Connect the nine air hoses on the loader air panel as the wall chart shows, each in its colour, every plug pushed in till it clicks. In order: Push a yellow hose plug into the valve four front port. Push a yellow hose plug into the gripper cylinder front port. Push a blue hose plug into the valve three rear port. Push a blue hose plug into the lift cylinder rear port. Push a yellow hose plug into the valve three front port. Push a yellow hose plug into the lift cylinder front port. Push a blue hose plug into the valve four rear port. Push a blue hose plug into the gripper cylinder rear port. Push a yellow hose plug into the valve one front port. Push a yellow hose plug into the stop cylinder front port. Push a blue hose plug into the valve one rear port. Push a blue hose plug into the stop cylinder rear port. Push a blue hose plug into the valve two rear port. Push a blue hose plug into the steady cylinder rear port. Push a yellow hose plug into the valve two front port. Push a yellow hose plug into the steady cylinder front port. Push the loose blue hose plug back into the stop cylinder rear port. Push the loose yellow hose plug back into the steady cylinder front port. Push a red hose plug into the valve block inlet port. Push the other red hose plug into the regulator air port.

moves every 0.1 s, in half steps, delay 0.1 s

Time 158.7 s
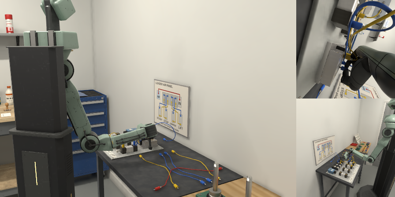C511 R506645700547535581414499551000t521542629i524568632m508554576r486552567e424628617

R503508501t504520489i505480487
R504514500t504521489
R504518500i505479487
R504524500
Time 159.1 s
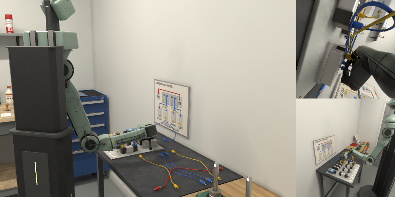C511 R506645700547535581414499551000t521543629i524568632m508554576r486552567e424628617

R504530500
R504530500
R505520502
R505514502
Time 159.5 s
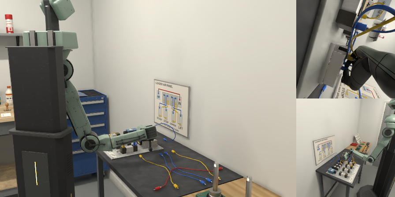C511 R506647700547535581414499551000t520543629i524568632m508554576r486552567e424628617

R505506502
hold
hold
hold
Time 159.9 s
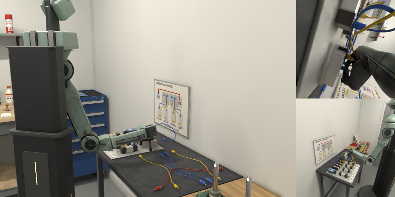C511 R506647700547535581414499551000t521543629i524568632m508554576r486552567e424628617

R501500502500500500500
hold
R503502501
hold
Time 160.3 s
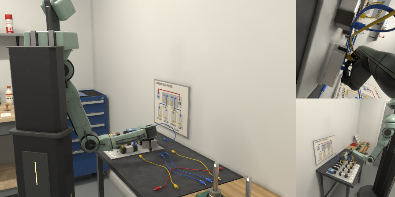C511 R506647700547536581414498551000t522543629i524568632m508554576r486552567e424628617

R500500500
hold
hold
hold
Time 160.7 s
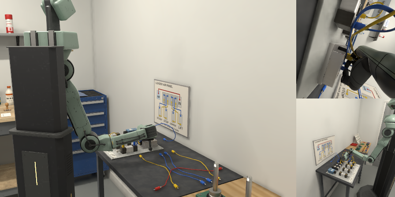C511 R506647700547536581414498551000t522543629i524568632m508554576r486552567e424628617

Rr500499501
R503504501t502513493i503487491m500499503r500498504
R504508500t501501498i500501497m500499507r500496508
Rt501492501i499510498m500497510r500498507
Rt501490502i499511499m500499510r500499507
Rt501489502i499510500m499500509r500500506
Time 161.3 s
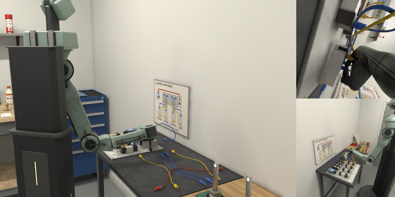C511 R506647700547535581414498551001t522541628i524571630m508552583r486549574e424628617

Rt500496499i499507500m499502507
Rt500500499i499504501
hold
Rm500500499
